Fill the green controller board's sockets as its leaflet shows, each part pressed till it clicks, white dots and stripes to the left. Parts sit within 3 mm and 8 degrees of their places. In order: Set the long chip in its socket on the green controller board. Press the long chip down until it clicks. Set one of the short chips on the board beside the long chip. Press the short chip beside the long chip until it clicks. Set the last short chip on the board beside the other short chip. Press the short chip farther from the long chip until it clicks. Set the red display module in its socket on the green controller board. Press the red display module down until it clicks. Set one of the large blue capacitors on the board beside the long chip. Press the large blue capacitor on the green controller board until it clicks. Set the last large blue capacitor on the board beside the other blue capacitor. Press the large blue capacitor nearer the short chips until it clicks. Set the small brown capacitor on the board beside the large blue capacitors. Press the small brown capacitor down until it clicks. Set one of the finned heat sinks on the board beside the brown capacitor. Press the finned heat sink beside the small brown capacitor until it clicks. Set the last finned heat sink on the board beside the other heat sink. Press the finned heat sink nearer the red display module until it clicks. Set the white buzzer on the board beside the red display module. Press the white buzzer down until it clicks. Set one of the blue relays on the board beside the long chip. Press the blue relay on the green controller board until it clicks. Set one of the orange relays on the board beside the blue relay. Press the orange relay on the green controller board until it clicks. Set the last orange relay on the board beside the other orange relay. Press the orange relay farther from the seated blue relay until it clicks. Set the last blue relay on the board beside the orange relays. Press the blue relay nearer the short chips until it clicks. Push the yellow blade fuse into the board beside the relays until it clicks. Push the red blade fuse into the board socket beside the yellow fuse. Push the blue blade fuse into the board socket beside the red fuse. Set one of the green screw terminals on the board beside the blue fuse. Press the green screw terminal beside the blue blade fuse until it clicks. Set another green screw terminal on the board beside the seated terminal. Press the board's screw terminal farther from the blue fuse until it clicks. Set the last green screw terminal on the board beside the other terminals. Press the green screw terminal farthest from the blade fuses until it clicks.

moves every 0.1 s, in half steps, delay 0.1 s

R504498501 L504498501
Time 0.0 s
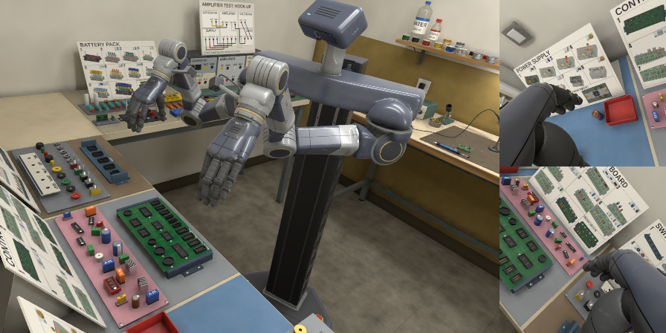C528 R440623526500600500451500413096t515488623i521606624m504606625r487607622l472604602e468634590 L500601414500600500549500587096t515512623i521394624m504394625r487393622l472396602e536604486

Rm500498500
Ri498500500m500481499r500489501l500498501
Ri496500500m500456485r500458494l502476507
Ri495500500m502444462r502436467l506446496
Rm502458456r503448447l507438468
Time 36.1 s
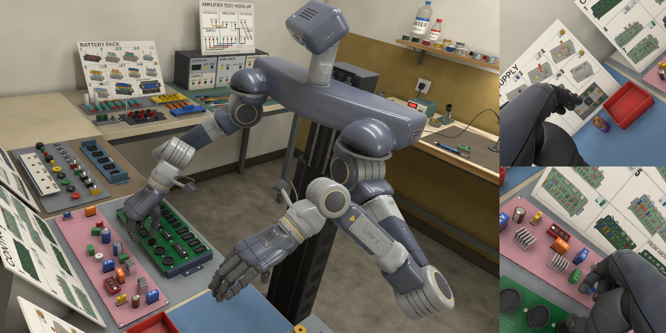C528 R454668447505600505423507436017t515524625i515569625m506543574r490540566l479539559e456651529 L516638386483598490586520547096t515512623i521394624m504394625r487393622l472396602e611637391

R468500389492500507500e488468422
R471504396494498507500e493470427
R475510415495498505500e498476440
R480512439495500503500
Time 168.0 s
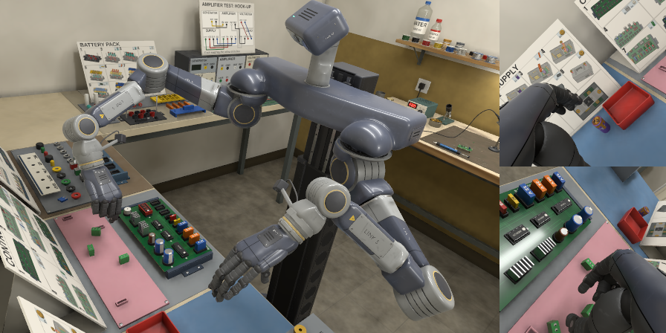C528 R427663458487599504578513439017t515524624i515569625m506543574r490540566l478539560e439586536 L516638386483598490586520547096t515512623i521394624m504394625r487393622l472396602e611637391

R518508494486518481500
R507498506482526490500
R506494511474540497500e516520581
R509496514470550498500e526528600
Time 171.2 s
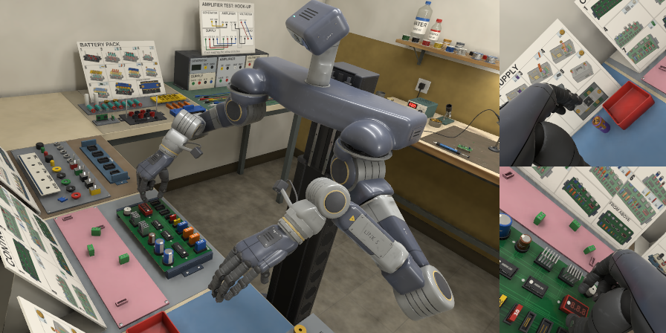C528 R449663484500600500424501435017t515524624i515569625m506543574r490540566l478539560e469642574 L516638386483598490586519547096t515512623i521394624m504394625r487393622l472396602e611637391

R395492484e465478482
R393496483e463478480
R393498483e464478476
R391498483e465480472
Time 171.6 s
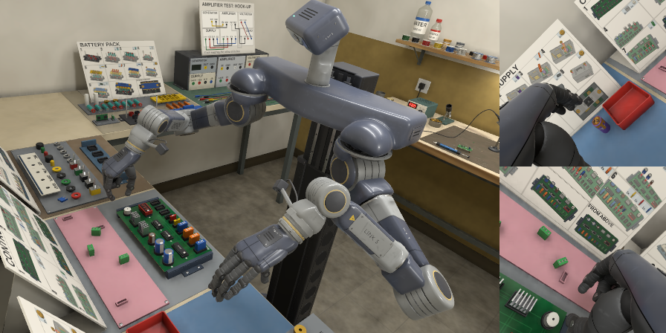C528 R426661480501600501424501435017t515524624i515569625m506543574r490540566l478539560e461638570 L516638386483598490586520547096t515512623i521394624m504394625r487393622l472396602e611637391

R393500483e464478468
R399504483e466480468
R405506484e469482465
R423508488e476488468
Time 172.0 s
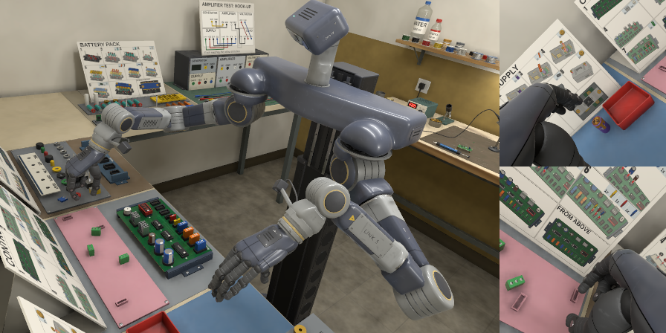C528 R405662476501600501424501435017t515524624i515569625m506543574r490540566l478539560e453633563 L516638386483598490586520547096t515512623i521394624m504394625r487393622l472396602e611637391

R446510493e485494476
R474506497e492498488
hold
hold
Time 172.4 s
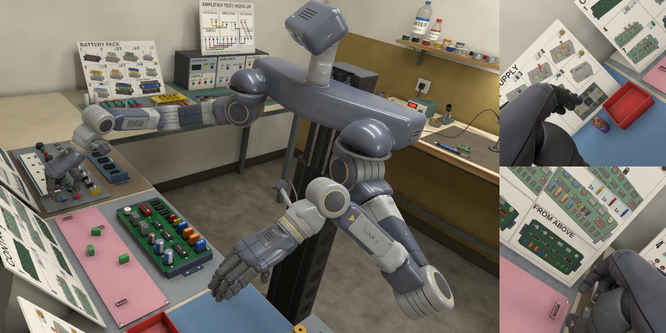C528 R392664474501600501424501435017t515524624i515569625m506543574r490540566l478539560e449630558 L516638386483598490586520547096t515512623i521394624m504394625r487393622l472396602e611637391

R502500502
hold
R502500500
Rt499496501i499506501
Rt499486502i499517502
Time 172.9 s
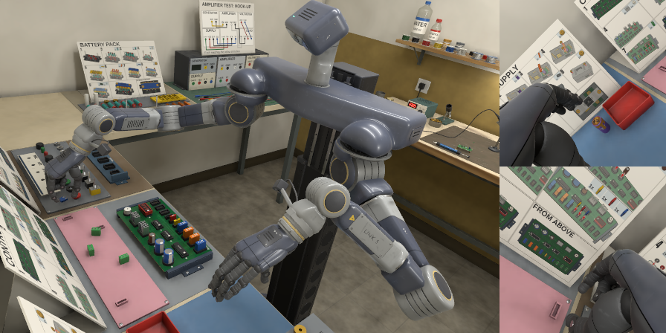C528 R392664474500600501424501435017t515524624i515569625m506543574r490540566l478539560e449631558 L516638386483598490586520547096t515512623i521394624m504394625r487393622l472396602e611637391

Rt499473501i499529500
Rt500469498i500529497
Rt501477496i501520496
Rt501488497
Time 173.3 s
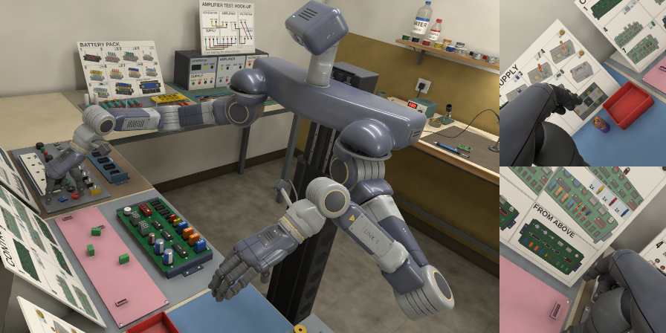C528 R393664474500600501424501435048t514505627i514592627m506543574r490540566l478539560e450631558 L516638386483598490586520547096t515512623i521394624m504394625r487393622l472396602e611637391

hold
hold
hold
R492494517498494502500t500512502i500486502
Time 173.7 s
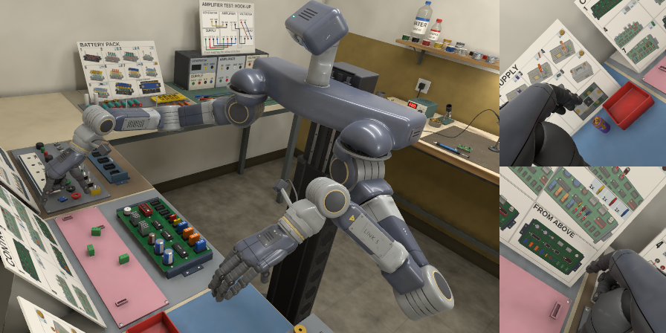C528 R393664474500600501424501435072t515487623i515606624m506543574r490540566l478539560e450631558 L516638386483598490586520547096t515512623i521394624m504394625r487393622l472396602e611637391

R480490535498486502500i500482498
R465496558500476500500t500513501i500484496
R456504572500468500500t500509497i500488486
R455516576500466500500t500509492i501488485e507496516
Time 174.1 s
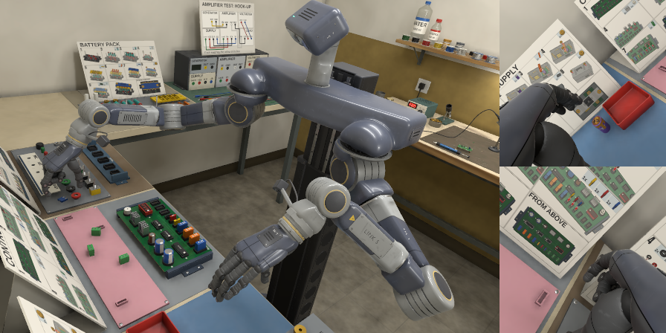C528 R388663481500600500431500427051t516499625i515588623m506543574r490540566l478539560e451630561 L516638386483598490586520547096t515512623i521394624m504394625r487393622l472396602e611637391

R459528569500470500500t500511485i501489489e503498507
R471534549500480500500t500510485i501490495e502504498
R486532526500488502500t501511489i501496499
R496518507t500507496i500499499
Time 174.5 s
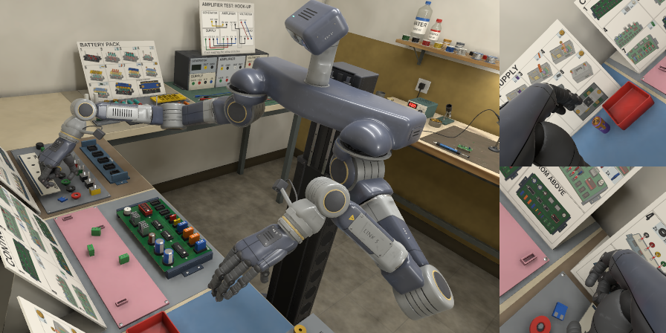C528 R379670496500600500449500414029t516514610i516573608m506543574r490540566l478539560e452630563 L516638386483598490586520547096t515512623i521394624m504394625r487393622l472396602e611637391

R502504502t500508498i501492497m500500499r500500498l501500498
Rt500502499i500497500m500501500r500500499l501500500
Rt501503499m500500501
Rm500500501r500500501l500500501
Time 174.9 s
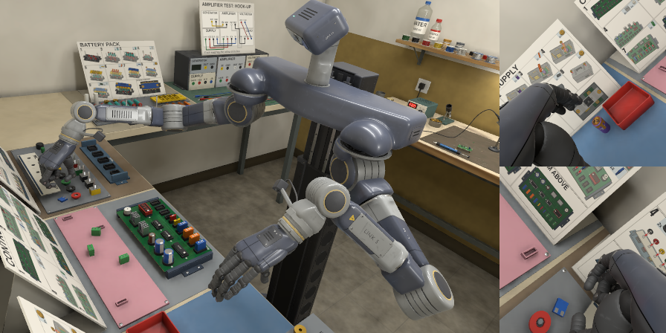C528 R379671496500600500450500413019t516522607i517567606m506544574r490540565l479539559e453632563 L516638386483598490586520547096t515512623i521394624m504394625r487393622l472396602e611637391

Ri500499500
Rt501511497i502489496m500500497r500500498l500500498
Rt500501500i500501500m500500499r499500500l500500499
Rr500500501l500500501
Rm500500502r500500501l500500501
